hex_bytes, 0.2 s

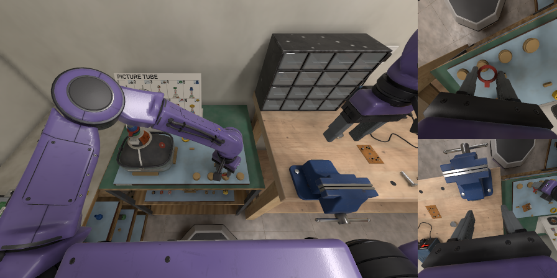R 344 304 233, 0 100 0, -100 0 -5, 60. L 63 581 259, 0 100 1, -82 0 58, 43. Base. Camera 1402, 0 81 58, 100 0 0

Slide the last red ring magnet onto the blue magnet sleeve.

8008008008008008005CE8D09C460780B7FFB15A72800800800
